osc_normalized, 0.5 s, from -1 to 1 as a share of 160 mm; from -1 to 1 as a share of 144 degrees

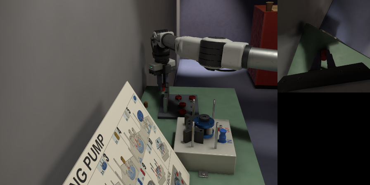R 772 -425 868, -2 1 -100, -75 -66 1, 17. Base. Camera 645 715 1348, 19 -90 -40, -98 -18 -5

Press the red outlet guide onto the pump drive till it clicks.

[-0.045, 0.094, 0.313, 0.003, -0.001, 0.021, 1.00, 0.000, 0.000, 0.000]
